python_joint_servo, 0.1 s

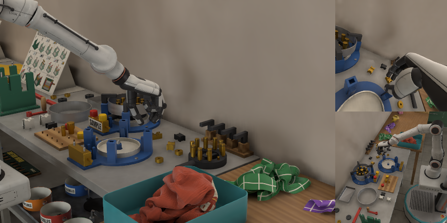R joints 12 7 119 -14 12 14, 653 -107 918, 12 2 -99, 94 -31 11, 24, tips 21 44 177, 34 89 178, 9 90 178, -14 57 94, -30 56 84. Torso joints 437. Base. Camera -455 -1437 1513, 64 70 -31, 74 -68 -1
arm.servo_j([0.207, 0.127, 2.078, -0.240, 0.207, 0.245])
arm.gripper.move(0.024)
arm.move_thumb(0.021, 0.044, 0.177)
arm.move_index(0.034, 0.089, 0.178)
arm.move_middle(0.009, 0.090, 0.178)
arm.move_ring(-0.014, 0.057, 0.094)
arm.move_little(-0.030, 0.056, 0.084)
torso.move(0.437)
base.move(0.000, 0.000, 0.000)

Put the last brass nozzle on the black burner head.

arm.servo_j([0.160, 0.105, 2.103, -0.579, 0.241, 0.632])
arm.move_index(0.034, 0.090, 0.178)
arm.move_little(-0.030, 0.055, 0.085)
